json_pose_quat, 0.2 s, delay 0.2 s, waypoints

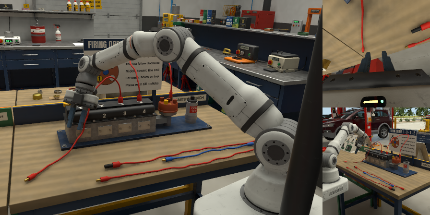R 656 332 149, -23 39 -89, -68 -72 -14, 28. Base. Camera -302 648 559, 77 -56 -32, -58 -82 4
{"arm": {"position": [0.656, 0.332, 0.149], "rotation": [0.146, -0.910, 0.343, 0.179], "gripper": 0.028}, "base": [0.000, 0.000, 0.000]}

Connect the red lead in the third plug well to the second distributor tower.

{"arm": {"position": [0.657, 0.360, 0.128], "rotation": [0.169, -0.877, 0.376, 0.248]}, "base": [0.001, 0.000, 0.000]}
